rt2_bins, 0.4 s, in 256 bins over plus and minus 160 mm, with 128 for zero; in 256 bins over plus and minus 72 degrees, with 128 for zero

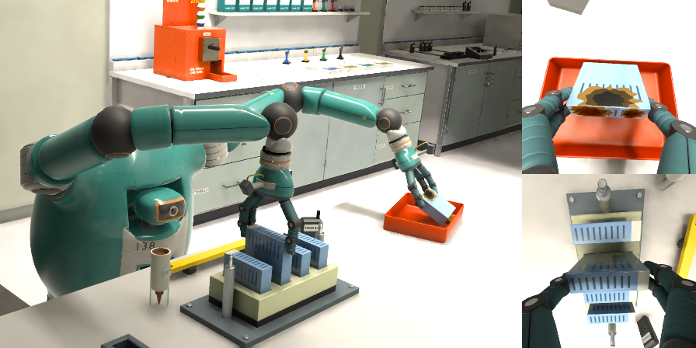R 511 -25 152, 0 0 -100, -100 0 0, 95, tips 0 -58 146, 12 55 147, -12 55 146. L 458 679 78, 53 17 -83, 29 -96 0, 95, tips 0 57 146, 12 -56 147, -12 -56 146. Base. Camera 1349 -989 676, -64 71 -30, 72 69 7

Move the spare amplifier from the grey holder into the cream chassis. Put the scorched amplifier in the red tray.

0 128 128 112 128 128 128 92 128 128 128 128 128 128 128 128 128 125 127 108 128 129 128 85 128 159 132 128 101 130 128 101 130 128 128 128
